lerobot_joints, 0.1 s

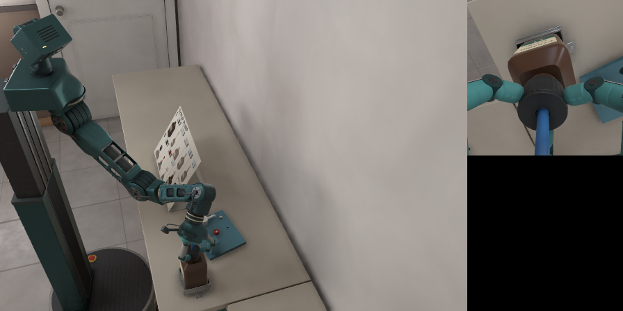R joints 34 46 70 -44 -111 -106, 472 -347 182, 0 -1 -100, 59 81 0, 43, tips 0 -33 138, 25 14 136, -25 14 136. Torso joints 704. Base. Camera 462 -1207 1377, 12 75 -66, 99 -13 3
{"j1.pos": 33.7, "j2.pos": 46.2, "j3.pos": 70.4, "j4.pos": -43.8, "j5.pos": -111.2, "j6.pos": -106.2, "grip.pos": 29, "thumb_x.pos": 0.0, "thumb_y.pos": -32.6, "thumb_z.pos": 137.6, "index_x.pos": 24.9, "index_y.pos": 14.4, "index_z.pos": 136.2, "middle_x.pos": -24.6, "middle_y.pos": 14.2, "middle_z.pos": 136.1, "t1.pos": 703.6, "forward.pos": 0.0, "left.pos": 0.0, "turn_left.pos": 0.0}

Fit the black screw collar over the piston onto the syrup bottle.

{"j1.pos": 33.7, "j2.pos": 45.7, "j3.pos": 71.2, "j4.pos": -43.3, "j5.pos": -109.9, "j6.pos": -108.3, "grip.pos": 30, "thumb_x.pos": 0.0, "thumb_y.pos": -34.0, "thumb_z.pos": 139.4, "index_x.pos": 25.5, "index_y.pos": 14.1, "index_z.pos": 135.8, "middle_x.pos": -25.3, "middle_y.pos": 14.0, "middle_z.pos": 135.8, "t1.pos": 703.4, "forward.pos": 0.2, "left.pos": 0.0, "turn_left.pos": 0.0}
